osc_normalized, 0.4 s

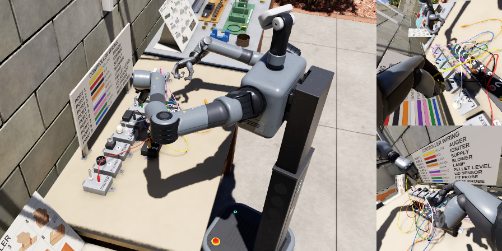R 535 -117 187, -41 72 -56, 83 55 10, 10, tips 17 28 107, 26 64 109, 6 44 74, -13 41 66. L 568 167 228, 29 12 -95, -29 96 3, 3, tips 17 -35 123, 24 -55 124, 6 -53 124, -14 -43 57. Base. Camera -343 1288 1361, 38 -64 -66, -85 -53 3

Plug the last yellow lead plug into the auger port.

[-0.129, -0.306, -0.093, -0.397, -0.172, -0.107, 0.79, 0.000, 0.000, 0.000, 0.000, 0.000, 0.000, 0.000, 0.000, 0.000, 0.000, 0.000, 0.000, 0.093, 0.428, -0.133, -0.101, 0.223, -0.221, 1.00, 0.000, 0.000, 0.000, 0.000, 0.000, 0.000, 0.000, 0.000, 0.000, 0.000, 0.000, 0.000, 0.000, 0.000, 0.000]
